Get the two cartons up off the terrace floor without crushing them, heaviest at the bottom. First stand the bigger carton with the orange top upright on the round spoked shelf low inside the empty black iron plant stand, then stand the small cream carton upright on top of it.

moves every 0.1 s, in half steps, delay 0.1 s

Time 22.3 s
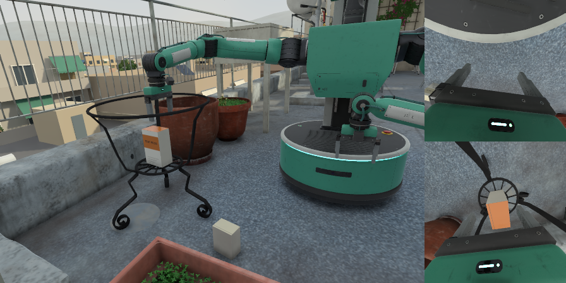C520 R448559496500600500441500419096e498493574 L632605463500600500587500450110e712566419

R572422458503502503497
R573426454503502503496
R577430449e503466474
R578438442502500501497e505460465
R577448436503502503500
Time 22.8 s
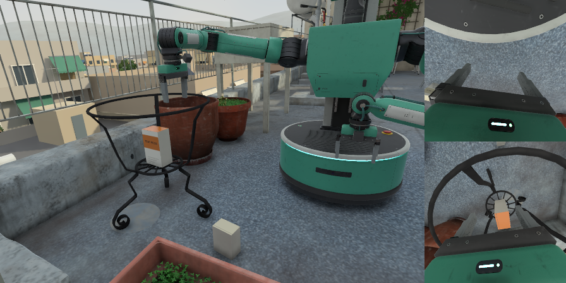C520 R466540485497600502440500420089e499486573 L632605463500600500587500450110e712566419

R578462429503502503497
R576476425503502503500
R576494420e508476427
R573514420500502503500e509482422
R566540428502502504500e509492425
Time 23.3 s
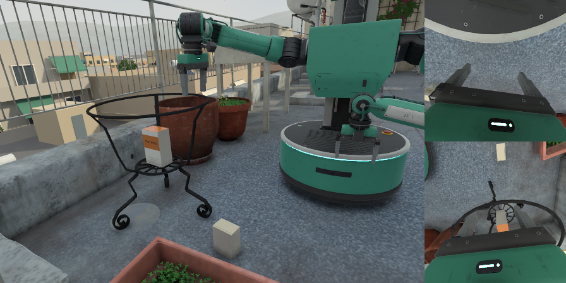C520 R486534465495600505439501421086e500478558 L632605463500600500587500450110e712566419

R559560434502502504500
R548578441502502504500
R539586449502502504500
R531594458e508528437
R526598462502502501500
